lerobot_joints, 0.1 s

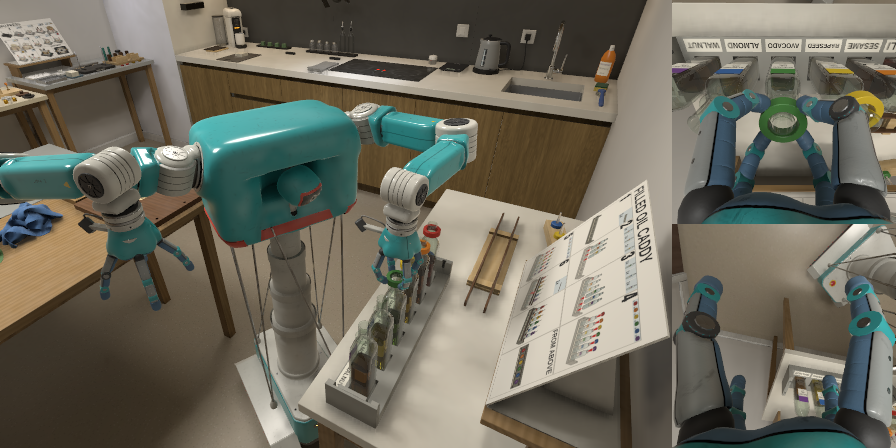R joints 76 100 -52 122 114 -99 -46, 332 -392 1140, 0 0 -100, 0 100 0, 126, tips 0 -73 123, 72 0 123, 0 72 123, -72 0 123. L joints 95 33 -74 81 -82 92 -126, 485 62 1054, 0 0 -100, -97 25 0, 37, tips 0 24 123, 25 0 123, 0 -26 123, -25 0 123. Torso joints 473. Base. Camera 974 -358 1627, -72 40 -57, 50 87 -2
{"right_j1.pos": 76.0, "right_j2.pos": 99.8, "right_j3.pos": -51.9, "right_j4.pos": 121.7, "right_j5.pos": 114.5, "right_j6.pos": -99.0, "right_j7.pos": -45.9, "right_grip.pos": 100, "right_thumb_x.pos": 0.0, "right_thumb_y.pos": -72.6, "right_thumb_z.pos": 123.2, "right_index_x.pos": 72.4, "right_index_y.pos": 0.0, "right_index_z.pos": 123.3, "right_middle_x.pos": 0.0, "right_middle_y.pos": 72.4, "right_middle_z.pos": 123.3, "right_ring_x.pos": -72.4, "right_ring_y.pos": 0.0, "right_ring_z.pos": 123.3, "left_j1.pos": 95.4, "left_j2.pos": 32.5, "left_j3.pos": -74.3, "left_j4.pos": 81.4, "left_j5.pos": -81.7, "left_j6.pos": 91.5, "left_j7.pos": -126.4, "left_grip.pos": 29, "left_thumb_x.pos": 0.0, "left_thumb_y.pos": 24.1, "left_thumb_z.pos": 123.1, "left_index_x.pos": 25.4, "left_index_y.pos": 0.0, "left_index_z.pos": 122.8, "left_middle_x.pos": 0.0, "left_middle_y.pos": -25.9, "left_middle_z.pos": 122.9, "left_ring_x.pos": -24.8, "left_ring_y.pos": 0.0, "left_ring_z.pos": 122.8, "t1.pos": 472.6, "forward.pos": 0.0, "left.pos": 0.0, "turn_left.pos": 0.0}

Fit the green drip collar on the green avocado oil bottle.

{"right_j1.pos": 76.0, "right_j2.pos": 99.8, "right_j3.pos": -51.9, "right_j4.pos": 121.7, "right_j5.pos": 114.5, "right_j6.pos": -99.0, "right_j7.pos": -45.9, "right_grip.pos": 100, "right_thumb_x.pos": 0.0, "right_thumb_y.pos": -72.5, "right_thumb_z.pos": 123.2, "right_index_x.pos": 72.3, "right_index_y.pos": 0.0, "right_index_z.pos": 123.3, "right_middle_x.pos": 0.0, "right_middle_y.pos": 72.3, "right_middle_z.pos": 123.3, "right_ring_x.pos": -72.3, "right_ring_y.pos": 0.0, "right_ring_z.pos": 123.3, "left_j1.pos": 94.2, "left_j2.pos": 32.4, "left_j3.pos": -74.9, "left_j4.pos": 82.0, "left_j5.pos": -82.6, "left_j6.pos": 90.5, "left_j7.pos": -126.1, "left_grip.pos": 17, "left_thumb_x.pos": 0.0, "left_thumb_y.pos": 13.3, "left_thumb_z.pos": 118.8, "left_index_x.pos": 10.6, "left_index_y.pos": 0.0, "left_index_z.pos": 116.8, "left_middle_x.pos": 2.0, "left_middle_y.pos": -10.9, "left_middle_z.pos": 116.9, "left_ring_x.pos": -11.1, "left_ring_y.pos": 0.0, "left_ring_z.pos": 116.9, "t1.pos": 472.6, "forward.pos": 0.0, "left.pos": 0.0, "turn_left.pos": 0.0}
